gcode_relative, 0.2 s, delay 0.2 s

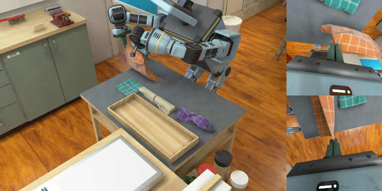R 478 -220 1029, 1 19 -98, 100 0 1, 2. L 480 -13 1024, -36 -15 -92, 4 -99 14, 3. Base. Camera 1408 1125 1890, -48 -62 -62, -76 65 -6

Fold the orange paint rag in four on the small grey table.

T1 G91 G1 X15.5 Y-0.6 Z-13.1 A-0.6 B-1.0 C0.1 S4.6
T2 G91 G1 X15.6 Y-0.7 Z-12.1 A0.2 B-1.9 C-0.1 S4.8
